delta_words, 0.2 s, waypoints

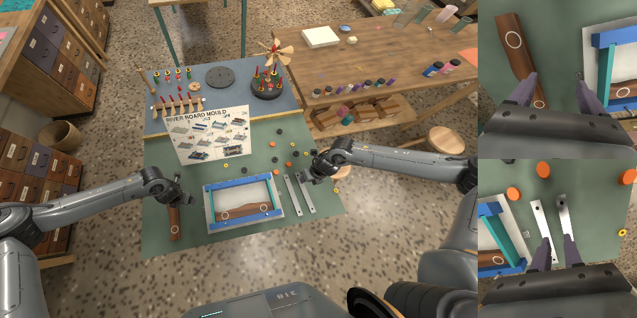R 326 755 211, 0 100 0, 98 0 20, 26. L -258 776 115, 0 100 0, 99 0 -17, 75. Base. Head -12 67. Camera 1707, 0 92 39, 100 0 0

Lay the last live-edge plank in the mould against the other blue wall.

R right 0 tipaway 0 L left 39 up 5 ccw 9 B500500500
